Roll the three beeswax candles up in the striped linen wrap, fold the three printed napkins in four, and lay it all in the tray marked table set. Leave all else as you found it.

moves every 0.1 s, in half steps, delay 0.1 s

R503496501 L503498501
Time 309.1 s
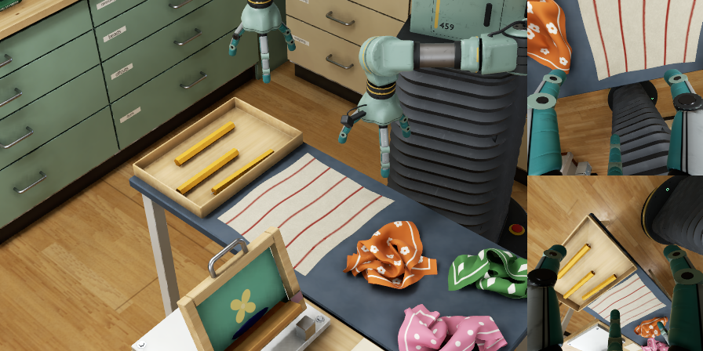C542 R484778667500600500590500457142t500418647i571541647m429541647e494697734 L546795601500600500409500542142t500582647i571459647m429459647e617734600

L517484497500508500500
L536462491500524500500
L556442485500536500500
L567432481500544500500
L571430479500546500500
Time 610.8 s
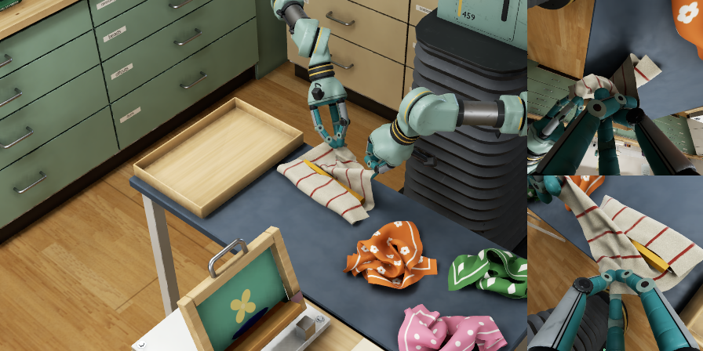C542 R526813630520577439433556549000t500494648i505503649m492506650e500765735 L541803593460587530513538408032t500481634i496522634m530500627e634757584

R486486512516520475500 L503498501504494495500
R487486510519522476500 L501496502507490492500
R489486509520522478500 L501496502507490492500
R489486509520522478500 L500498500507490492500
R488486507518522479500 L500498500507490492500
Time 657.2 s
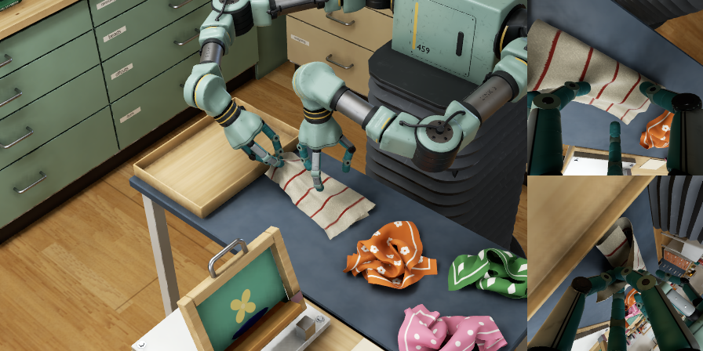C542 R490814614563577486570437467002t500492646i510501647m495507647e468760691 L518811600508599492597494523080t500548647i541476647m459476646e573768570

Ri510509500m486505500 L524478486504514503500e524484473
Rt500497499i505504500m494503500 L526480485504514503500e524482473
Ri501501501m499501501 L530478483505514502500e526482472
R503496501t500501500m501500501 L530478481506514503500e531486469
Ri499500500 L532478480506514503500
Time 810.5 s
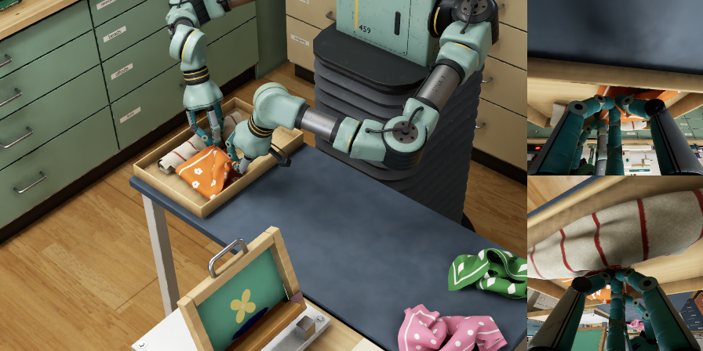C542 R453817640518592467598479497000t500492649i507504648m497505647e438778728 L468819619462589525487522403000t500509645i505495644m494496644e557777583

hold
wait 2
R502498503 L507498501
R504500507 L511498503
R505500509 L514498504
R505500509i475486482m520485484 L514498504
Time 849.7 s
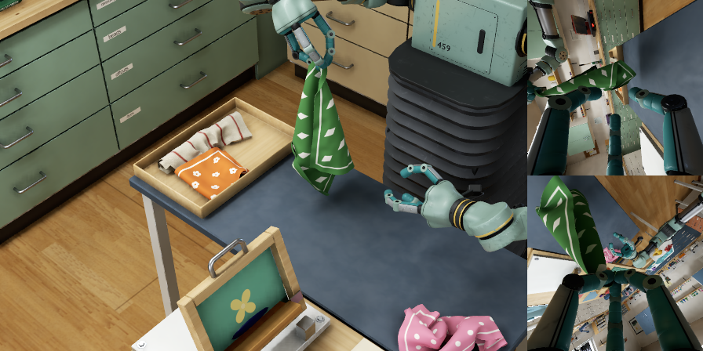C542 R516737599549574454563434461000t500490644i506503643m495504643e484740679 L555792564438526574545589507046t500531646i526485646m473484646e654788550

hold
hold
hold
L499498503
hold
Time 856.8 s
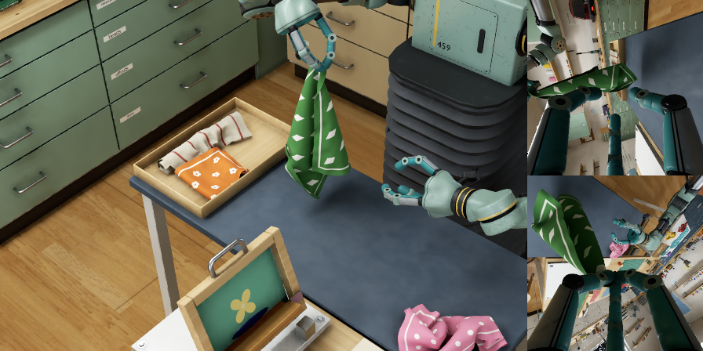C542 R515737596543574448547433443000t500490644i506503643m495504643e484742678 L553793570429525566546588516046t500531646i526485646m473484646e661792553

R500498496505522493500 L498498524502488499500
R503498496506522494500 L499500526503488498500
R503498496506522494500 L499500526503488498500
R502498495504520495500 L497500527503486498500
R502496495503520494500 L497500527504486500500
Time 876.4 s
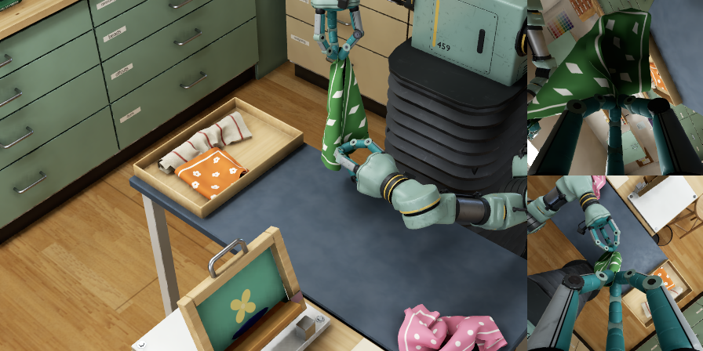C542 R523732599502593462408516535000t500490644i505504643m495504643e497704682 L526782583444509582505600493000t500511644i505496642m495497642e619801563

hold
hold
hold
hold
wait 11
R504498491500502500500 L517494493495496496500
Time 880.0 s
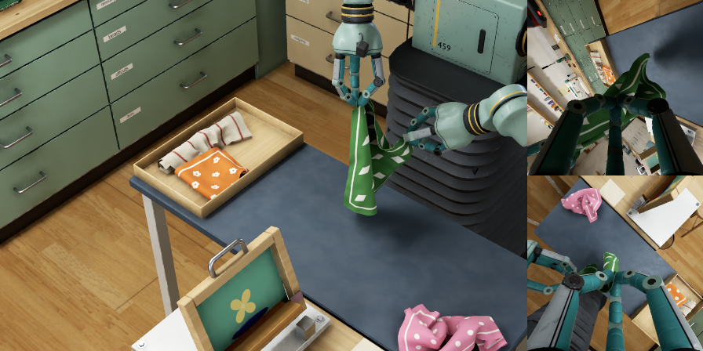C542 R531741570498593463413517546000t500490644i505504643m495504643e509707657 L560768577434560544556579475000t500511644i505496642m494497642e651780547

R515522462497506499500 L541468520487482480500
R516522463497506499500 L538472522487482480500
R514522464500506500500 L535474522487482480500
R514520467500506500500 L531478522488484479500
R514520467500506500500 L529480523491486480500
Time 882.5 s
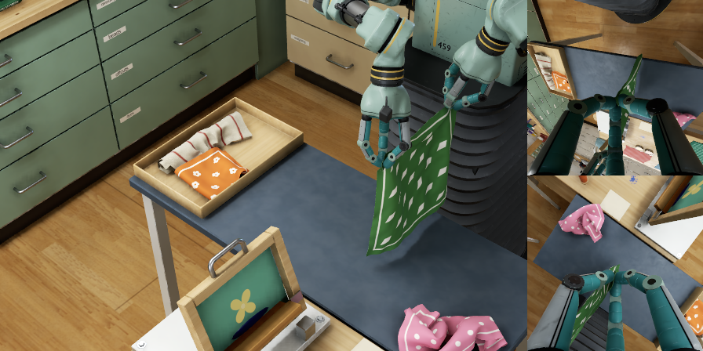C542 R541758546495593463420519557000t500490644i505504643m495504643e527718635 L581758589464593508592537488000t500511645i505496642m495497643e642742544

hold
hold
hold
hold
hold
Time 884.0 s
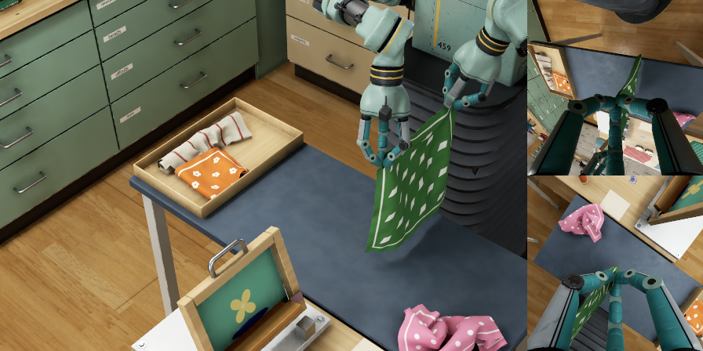C542 R541758546495593463420519557000t500490644i505504643m495504643e526718635 L581758589464593508592537488000t500511645i505496642m495497643e642742544

hold
hold
hold
hold
hold
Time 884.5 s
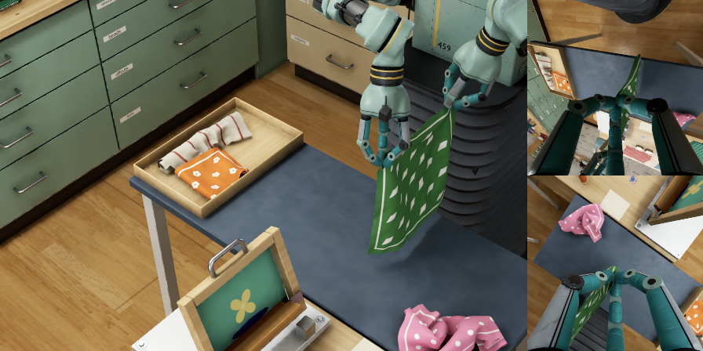C542 R541758546495593463420519557000t500490644i505504643m495504643e526718635 L581758589464593508592537488000t500511645i505496642m495497643e642742544

hold
hold
R491504509 L492504511501504502500
R484512516502502499500 L485512518502508503500
R473520522 L479520523501510506500
R471522526 L474522528501512506500
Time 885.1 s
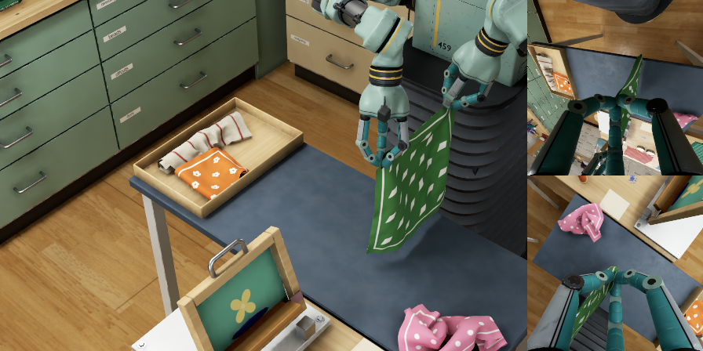C542 R540759547495593463420519557000t500490644i505504643m495504643e525719636 L580759590463593509592538487000t500511645i505496642m495497643e641743544

R469524527503500501500 L473524529501512506500
R468524529 L470524533501512506500
R467526532504500500500 L468526534502512508500e459546505
R465528536 L466528537501512511500
R461530540503502498500 L462530539501512511500e447560511
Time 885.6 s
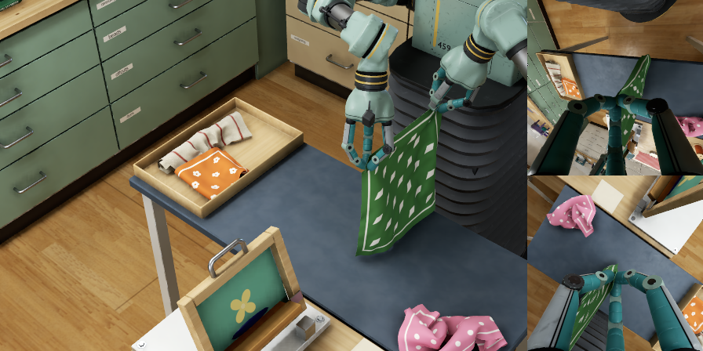C542 R534764552495593465420518558000t500490644i505504643m495504643e518721640 L574764596460591513588542480000t500511645i505496642m495497643e635749544

R460532543503502498500 L462532542501512511500e448560513
R458532544503502498500 L460534543501512511500e448556518
R456532545503502498500 L458534544500512512500e452554517
R457532542503502498500 L458534544499512510500e452548520
R457534542505504497500 L460534543500510509500e458548519
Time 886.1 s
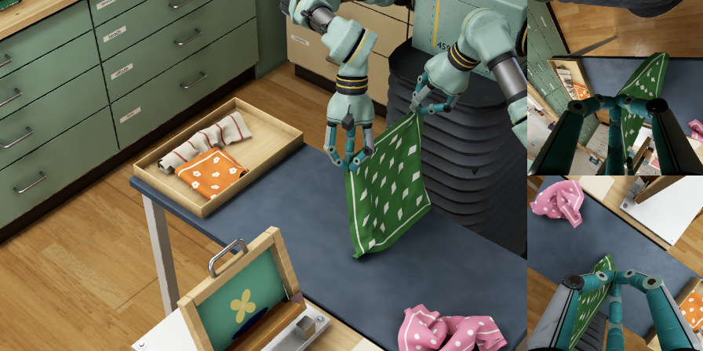C542 R526771559495594467421517559000t500490644i505504643m495504643e509725646 L566771603455587517583548473000t500511645i505496642m495497643e624760547

R459536541 L460536543499510507500e459546521
R459536541505504497500 L459536541499510507500t500488493
R459536541504504500500 L459536541499510507500
R460536543504504500500 L461536540499510507500
R461536540504504500500 L462534539499508507500
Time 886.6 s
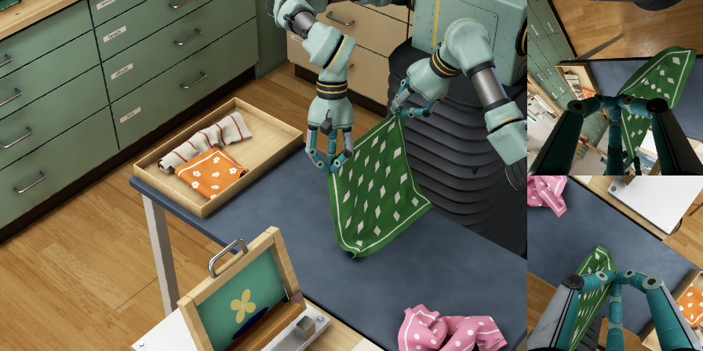C542 R517778567496595470423516562000t500490644i505504643m495504643e501729653 L557778611451585520578553467000t500511645i505496642m495497643e615768551

R461534540503504498500 L463534541498506505500
R462534539503504498500 L462534539500506504500
R462532539503504498500 L462534539500506504500
R463530537503504498500 L464532538501506506500
R465528536505504497500 L467530535501506506500
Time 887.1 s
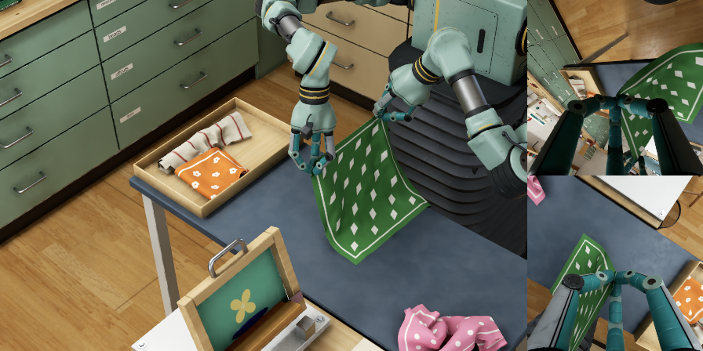C542 R509786575496596472425515564000t500490644i505504643m495504643e495733660 L549786619449583522575555463000t500511645i505496642m495497643e608775556

R468528534 L468526534
R470526533503504498500 L470524533500504504500
R471524530504504500500 L472522532500504504500
R471520530 L474522531501506506500
R472518527504504500500 L474520528
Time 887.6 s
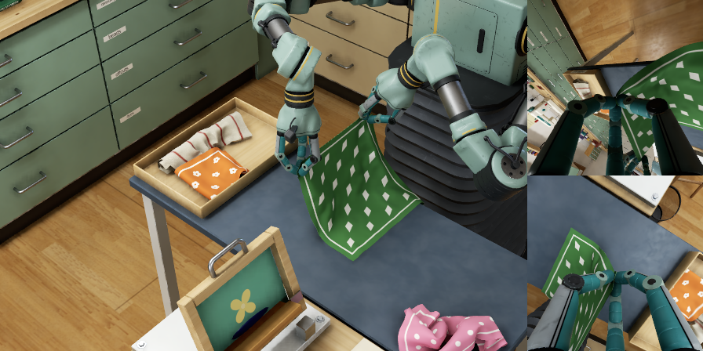C542 R501792582497597476427514567000t500490644i505504643m495504643e490737666 L541792626447581525571558460000t500511645i505496642m495497643e603781561

R473518526 L474520528503504505500
R475516525 L475518525503504505500
R479514523502502499500 L479514523
R485508518502502499500 L486508517500504504500
hold
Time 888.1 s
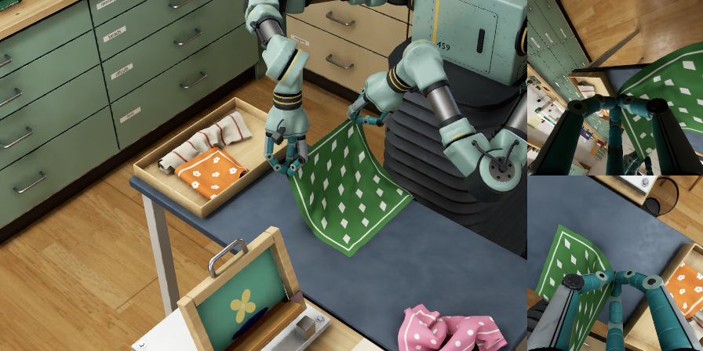C542 R496796587497597477428514568000t500490644i505504643m495504643e488738670 L536796630446579527568561459000t500511645i505496642m494497643e600785564

hold
hold
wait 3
R503498498
R505496497 L504498500
hold
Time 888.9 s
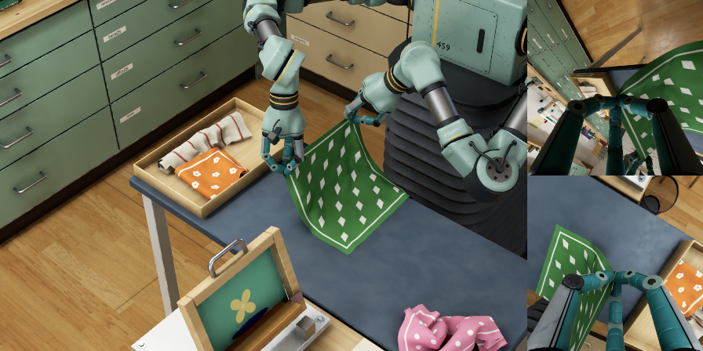C542 R495797588497597478429513569000t500490644i505504643m495504643e487739671 L535797631445579528567561458000t500511645i505496642m494497643e600786565

hold
hold
hold
R511502491500504500500e506512485 L510502494503498501500
R520508482501508502500e510516474 L520506487505498502500
R529512474501510502500 L528510477508496502500
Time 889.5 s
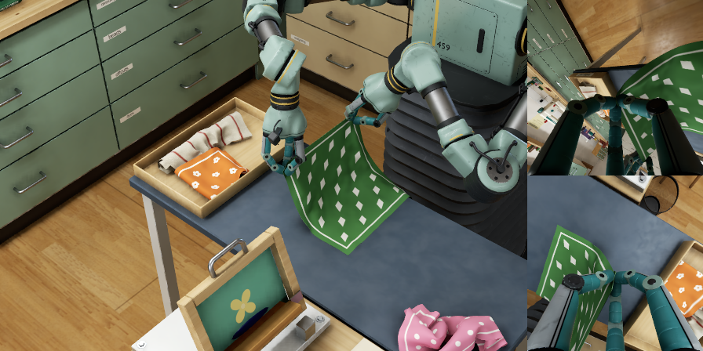C542 R495796587497597478429514569000t500490644i505504643m495504643e488739670 L535797631445579528567562459000t500511645i505496642m494497643e600786565

R532514471501512502500 L533512472508496502500
R534514471501512502500 L534516471508496502500
R534516471499514503500 L535518473508496502500
R535516469499514503500 L536518471508496502500
R537518468499516503500 L538520470510496501500
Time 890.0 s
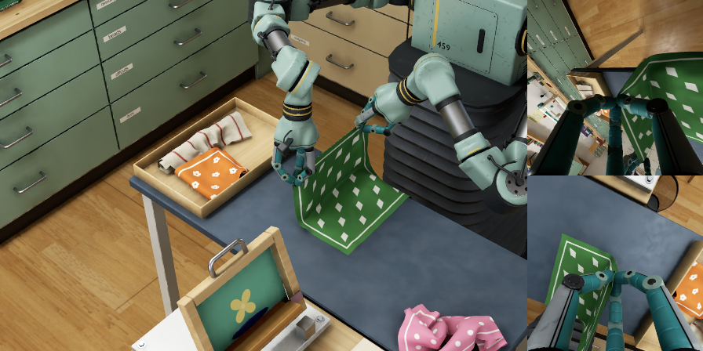C542 R501800582494598479435512575000t500490644i505504643m495504643e491741663 L541800626443576531567565464000t500511645i505496642m494497643e610793562

R539522464501516502500 L540522469510496501500
R542524465502516503500 L539524467510494501500
R541524463502516503500 L539524467510494501500
R540524466502518503500 L539526467510496501500
R539526467500518504500 L538526470510496501500
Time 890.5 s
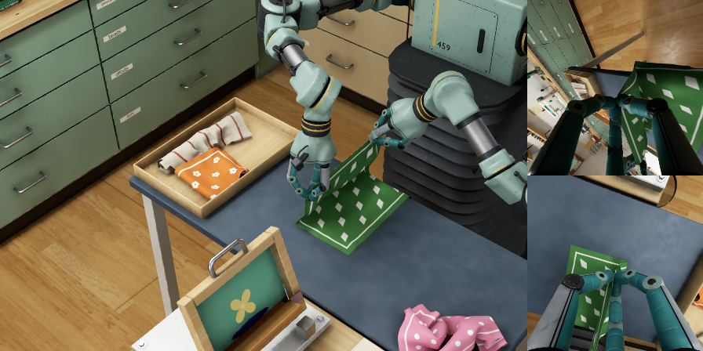C542 R509805575490598480443511581000t500490644i505504643m494504643e496743654 L548804619441573534568568471000t500511645i505496642m494497643e625801560

R535526469500518504500 L536528471510496501500
R534528471500516504500 L533528472511496503500
R533528472500516504500 L531530473511498503500
R531530473500516504500 L530530476511498503500
R529528474500516504500 L530530476511498503500
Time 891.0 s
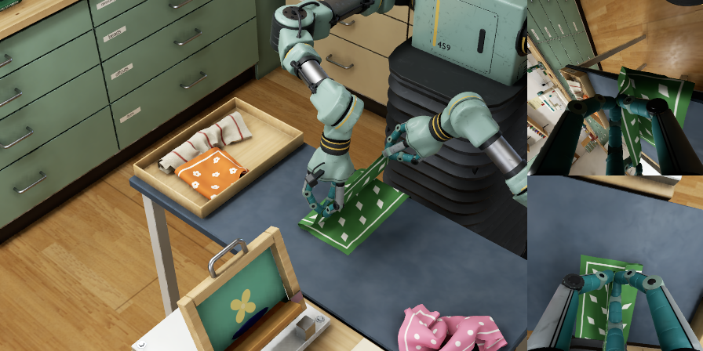C542 R516810568485597483453508588000t500490644i505504643m494504643e503746645 L555810613439570537567571478000t500511645i505496642m494497643e642808562

R527526475499516503500 L528528477510498501500
R527524478499514503500 L525526479510498501500
R525524479499514503500 L524526482510498501500
R523522480499514503500 L522524483508498502500
R520520482499514503500 L521522484508498502500
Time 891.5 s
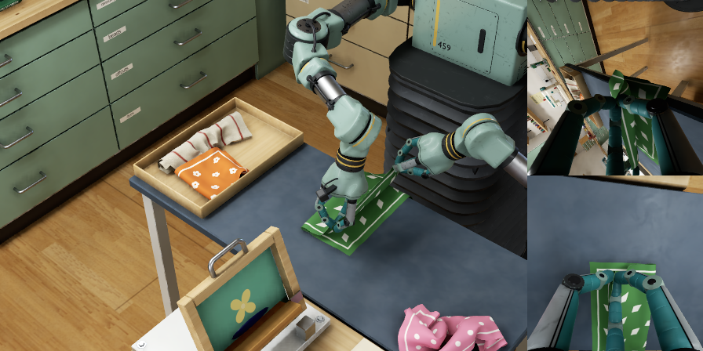C542 R522816563481597485462507592000t500490644i505504643m494504643e510750639 L561816608437566541566573484000t500511645i505496642m494497643e656812565

R521520484499512503500 L517520486507498501500
R515518487501512502500 L516518488507500501500
R515516489501510502500 L514516492
R511514491501510502500 L512516493503500501500
R511512491500508500500 L510514494503498501500
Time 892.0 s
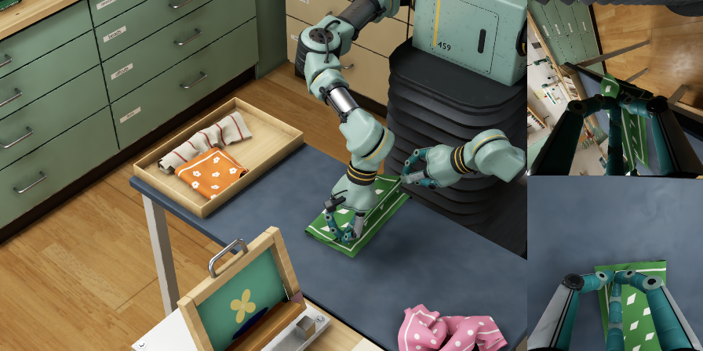C542 R525821559478597487470506595000t500490644i505504643m494504643e516753634 L565821605436563544565575489000t500511645i505496642m494497643e664813568

R509510492500508500500 L509514495
R508508493500508500500 L506510499
R505506497 L504506500502500499500
hold
hold
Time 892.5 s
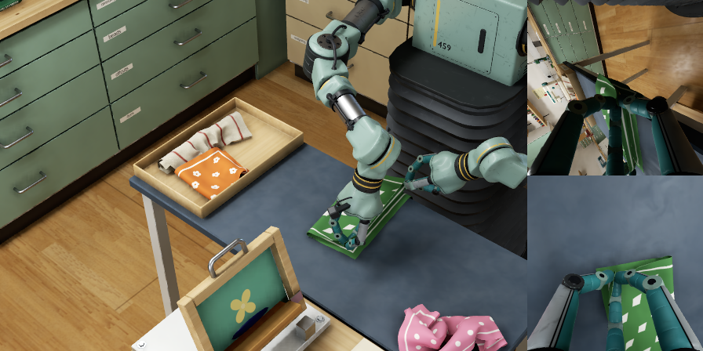C542 R527823558477597488476506597000t500490644i505504643m494504643e520755631 L566823603435562544565575490000t500511645i505496642m494497643e668814569

hold
L500498504500500500500
R499496503
Rt500509495i489493493m511493492 Lt500490495i490507494m511506493
Rt500502499i498498499m502498498 Lt500497498i499502499m502501498
Rt500493501i509504502m492504502 Lt500506501i509496503m492495503
Rt500489502i512506503m488506503 Lt500510502i513494504m488492504
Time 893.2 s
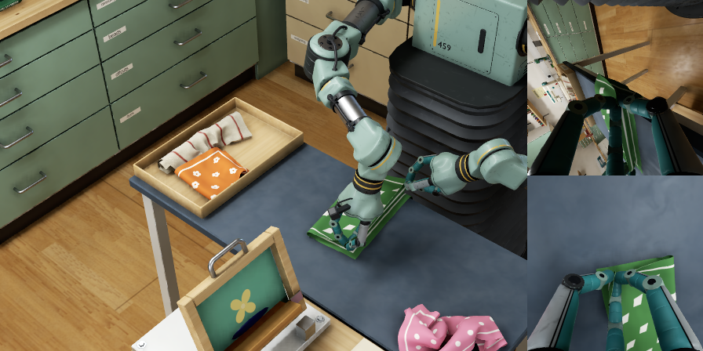C542 R528824557477597489476506597000t500490644i505504643m494504643e520755631 L566824603435562545565575491000t500511645i505496643m494497643e669814569

Rt500489503i513507504m488506504 Lt500511503i512494504m488492504
Rt500494501i507504502m493504502 Lt500506501i507496502m493496502
Rt500499501i503502501 Lt500501500
Li501500500
hold
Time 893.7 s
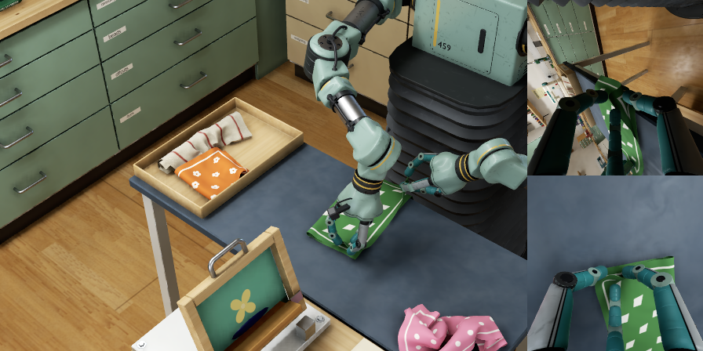C542 R527824557477597489476506597026t500479647i518510646m482510647e520755631 L566824603435562545565575491026t500521647i518490647m482490647e669814569

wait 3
R501496502 L501498502
hold
L503498501
R501496502
R503494501t500498499i501501500m499500500 L506496499t500502500i501499500m499499500
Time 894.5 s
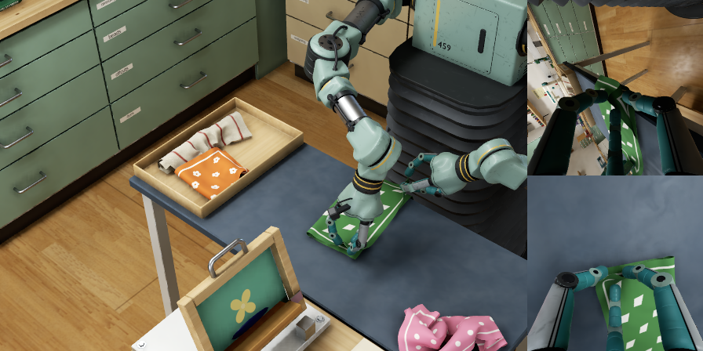C542 R527824557477597489476506597025t500480647i518510646m482510647e521755631 L567824603435562545565575491025t500520647i518490647m482490647e669814569

R505492497 L510496497
R509488492t500499500 L514494492t500501500
R512484489 L521492488
R516482484 L528490484
R519480480 L534488479
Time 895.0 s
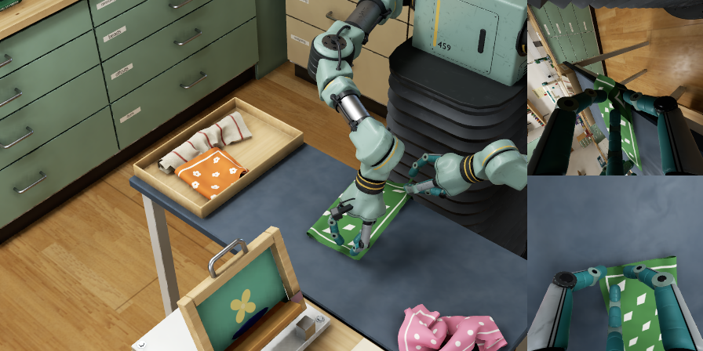C542 R529822555477597489476506597028t500478647i519511646m481511647e523754630 L569823601435562545565575491028t500522647i519489647m481489647e671813569

R517482481 L531490482
R510486490 L521492488
hold
hold
hold
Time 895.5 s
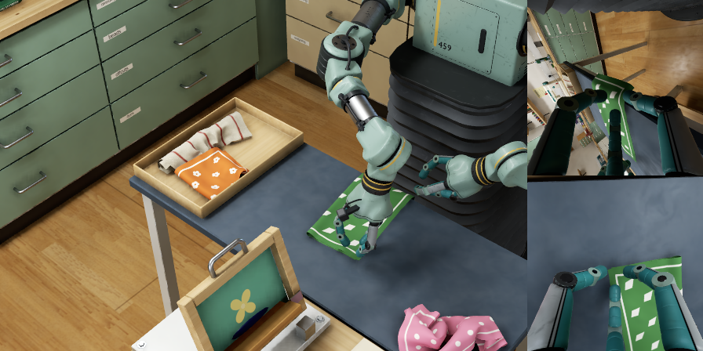C542 R531820552477597489476506597028t500478647i519511646m481511647e527753627 L574822598435562545565575491028t500522647i519489647m481489647e677810569

hold
hold
R500496504 L499498503
hold
R498496505 L497498504
hold
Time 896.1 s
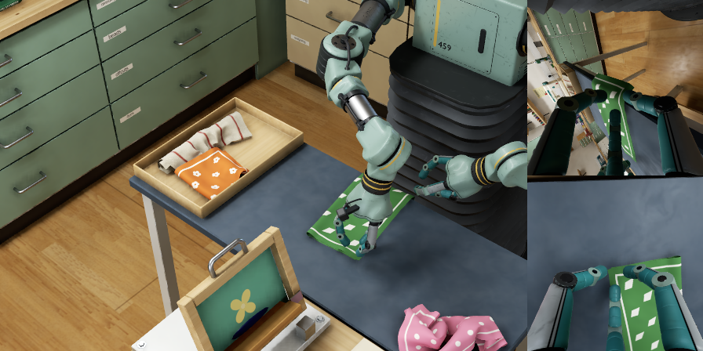C542 R531820552477597489476506597028t500478647i519511646m481511647e527753627 L574822598435562545565575491028t500522647i519489647m481489647e677810569

hold
R500498504
hold
R500496504498502501500t500496500i503502500m497502500 Lt500504500i503498500m497498500
R499484507495510498500 L504498500499500503500
R498470508490518494500 L508498498496500505500t500503500
R498460513486526492500 L511498496494502506500
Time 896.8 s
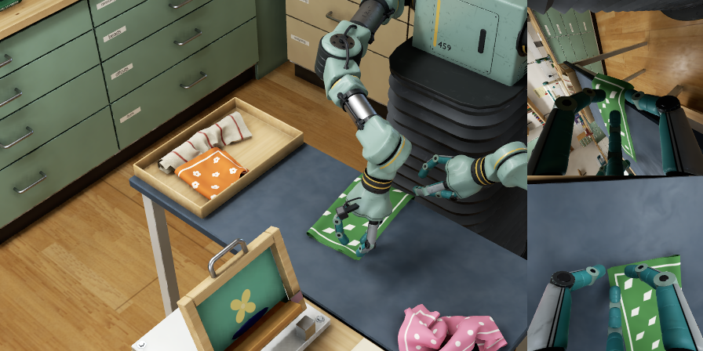C542 R531819553477597488478507597033t500475647i521513646m479512647e526753628 L574822598435561545565576491034t500525647i521488647m479488647e677810569

R497458515485528490500i501500500 L513498495495502507500
R497460520485530490500 L513498495495502507500
R498460522485530490500 L514500497495500507500
R498462524485530490500 L511498496493500508500
R497464527485530490500 L511498499495500507500
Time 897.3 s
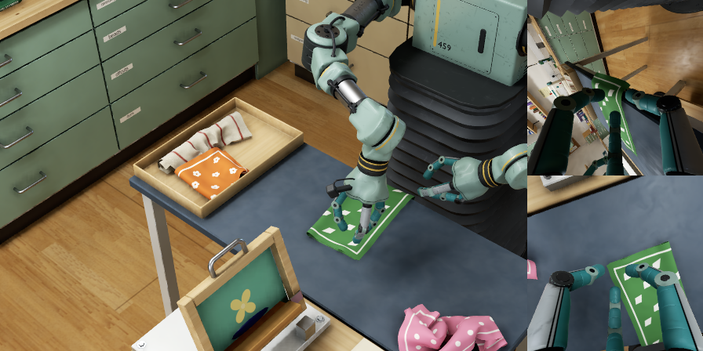C542 R531811555481596482499518598035t500474647i522513646m478512647e519749632 L576822596432560543561578487035t500525647i522487647m478487647e682809570

R496468530485530490500e463502528 L510498497495502507500
R496472530485530490500e464508529 L511500499495502507500e519490501
R497478531485530490500 L508500498493502508500
R497482531485530490500t500497500i503502500m497502500 L506498499t500504500i503498500m497498500
R495486537486532487500 L507500501493500508500
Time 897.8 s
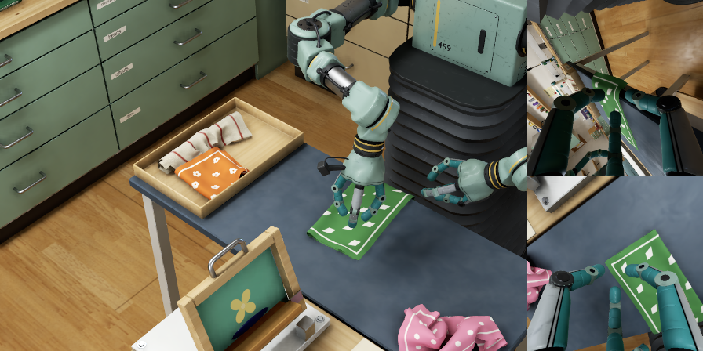C542 R530806560483596476521527594035t500474647i522513646m478512647e511749638 L578822595430558541557581484035t500526647i522487647m478487647e687807571

R493488541487534480500 L507500501492500507500t500503500
R494490547488536475500 L505500502493500508500
R493490552490536474500 L505500502492502507500
R491492558490536474500 L504502503493502508500
R491492565489536472500 L505502502493500508500
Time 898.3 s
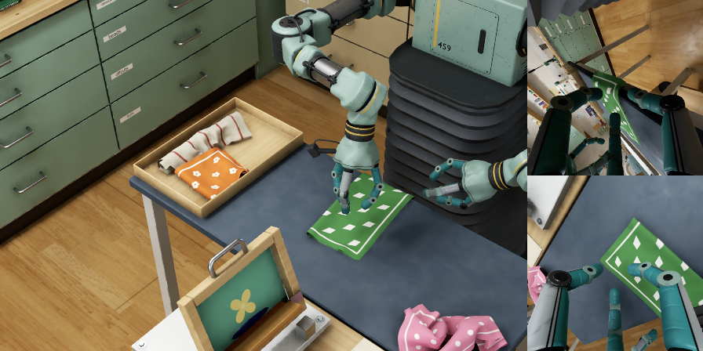C542 R529804569490595471547530583042t500471647i525515647m475514647e502752646 L579823595427556539552583479042t500529647i525485647m475485647e690807573

R491494569489536472500 L505502502493500508500
R491492574489536472500 L505502502492500507500
R490494577488536475500 L504502503492500507500
R490494577488536475500 L504502503492502507500
R493494577489536472500 L503502501493502508500
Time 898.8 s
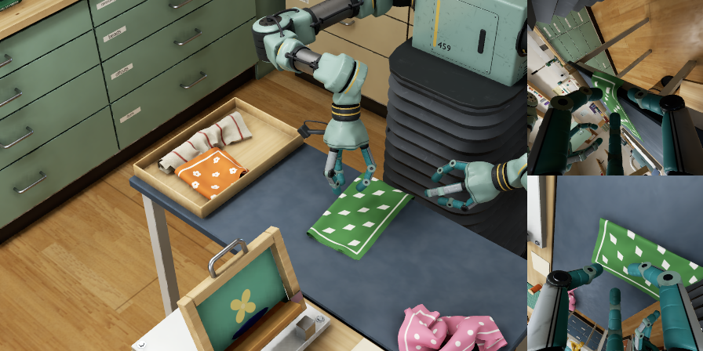C542 R527803582500593464571525566042t500471647i525515647m475514647e492760660 L580824595424554537548584475042t500529647i525485647m475485647e693807575

R495494576489536472500 L503502501493502508500
R495496576489536472500 L503502501493500508500
R497498573490536474500 L504502503491500509500
R498498570490536474500 L504502503491500509500
R502498565489534472500t500499500i501500500m499501500 L502502503493500508500t500501500i501500500m499500500
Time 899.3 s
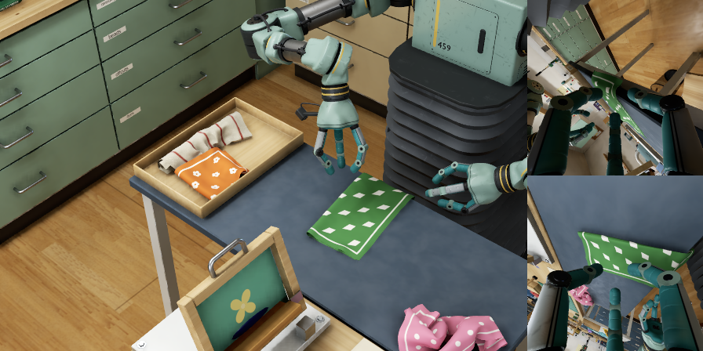C542 R526802596507590456589514544042t500471647i525515647m475514647e485769677 L581824595421551535543585471042t500529647i525485647m475485647e696807577

R503500563491532471500 L501502502492500507500
R505502559493528467500 L499502503494500506500
R505506557497526465500 L501502502494500506500
R507510558497524465500 L501502502494500506500
R507514558497524465500 L501502502494500506500
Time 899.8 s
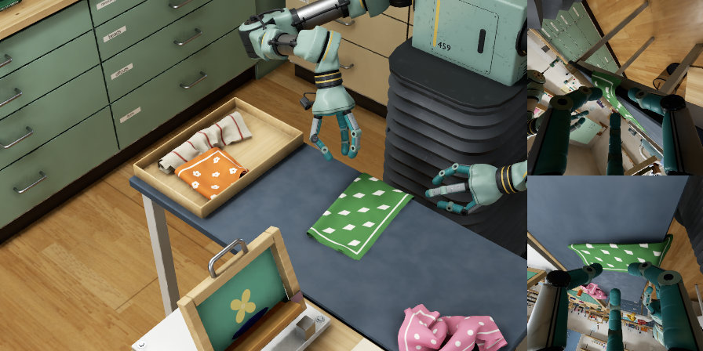C542 R527803608516585450597495523044t500471647i526515647m474515647e483778692 L581825595419549532539586467044t500530647i526485647m474485647e697808579

R508516560497524465500 L501502502494500506500
R510520559497524465500 L501502502494500506500
R510524559498524464500 L501502502494500506500
R511526556497524465500 L501502502494500506500
R511528553497526465500 L501500502494500506500
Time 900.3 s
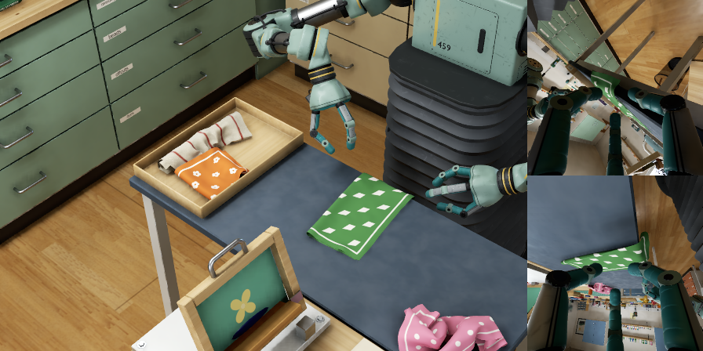C542 R529807619527578444596472507044t500471647i526515647m474515647e485788708 L581826595417547531535586463044t500530647i526485647m474485647e699808580

R512528550497526465500 L501500502494500506500
R513530548497524465500 L501502502494500506500
R513530543497524465500 L501502502494500506500
R513530539497524465500 L500502500494500506500
R513530532498524464500 L500502500494500506500
